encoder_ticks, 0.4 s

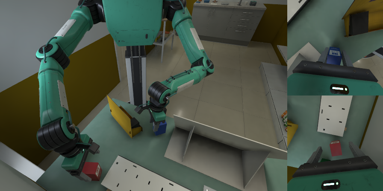R joints 74 18 -81 40 -90 75 -63, 801 -194 123, 3 23 -97, 99 -13 0, 92. L joints 50 19 -59 85 52 -95 -25, 618 65 92, 3 -8 -100, -97 -22 -1, 44. Torso joints 782. Base. Camera 1039 -8 672, -74 5 -67, 7 100 -1
2895,2257,1123,2504,1021,2897,1327,92,2617,2263,1379,3020,2642,968,1768,44,782,0,0,2048

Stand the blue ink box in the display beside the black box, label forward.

2895,2257,1123,2503,1021,2897,1327,92,2674,2289,1343,3121,2709,939,1501,34,782,0,0,2048
